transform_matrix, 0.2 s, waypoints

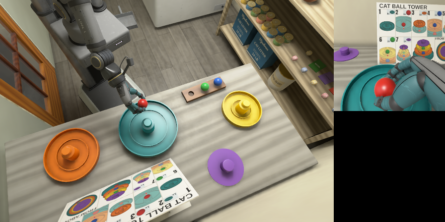R 560 -29 927, 46 50 -74, 74 -68 0, 33, tips 12 15 104, 18 60 105, 4 61 105. Base. Camera 850 -181 1598, -28 28 -92, 66 75 3
matrix: 0.500 0.735 0.458 0.560 0.542 -0.678 0.497 -0.029 0.676 0.000 -0.737 0.927; gripper: 0.033; thumb: 0.012 0.015 0.104; index: 0.018 0.060 0.105; middle: 0.004 0.061 0.105
base: 0.000 0.000 0.000

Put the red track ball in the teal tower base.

matrix: 0.576 0.634 0.516 0.540 0.469 -0.774 0.426 -0.090 0.669 -0.003 -0.743 0.928; gripper: 0.018; thumb: 0.015 0.042 0.096; index: 0.017 0.044 0.100; middle: 0.003 0.052 0.102
